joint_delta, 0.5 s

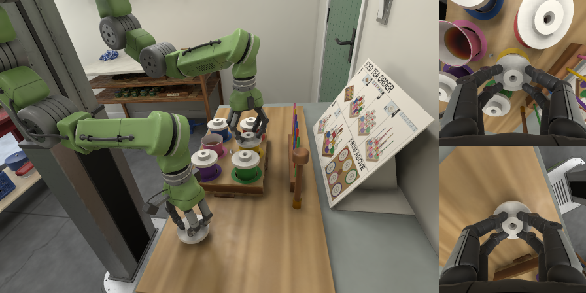R joints 10 -34 53 77 140 118 -19, 380 -249 56, 0 0 -100, -86 50 0, 13, tips 19 -15 145, 18 14 145, -18 14 145, -18 -15 145. L joints -21 -6 53 57 47 -131 -85, 489 43 132, 0 0 -100, 90 44 0, 36, tips 18 28 146, 18 -25 146, -18 -26 146, -18 26 146. Torso joints 814. Base. Camera 579 -597 524, -23 80 -55, 97 20 -12

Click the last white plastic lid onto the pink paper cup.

R395493645488363714468487t500507498i500489496m500490496r500511496 L565453629507579443645498t500497501i500500500m500501501r500499501 B500500500
